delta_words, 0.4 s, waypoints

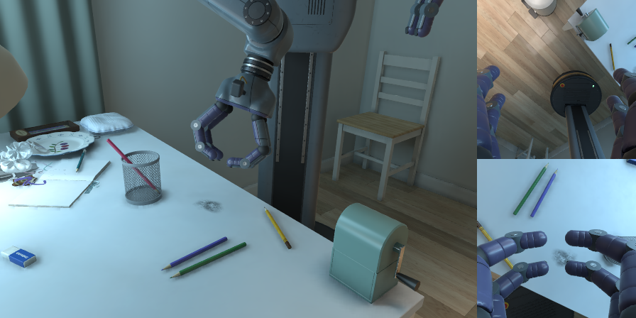R -27 281 654, -33 90 -29, -92 -23 32, 21, tips 22 -20 155, 22 20 156, -22 20 156, -22 -20 156. L 348 19 557, 0 100 0, -99 0 13, 151, tips 22 88 176, 22 -88 176, -22 -88 176, -22 88 176. Camera 402, 0 38 93, 100 -1 0

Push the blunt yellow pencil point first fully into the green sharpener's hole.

R right 70 down 39 near 33 tipaway 14 ccw 19 tipright 9t500499500i500500500m500499500r500500500 L right 0
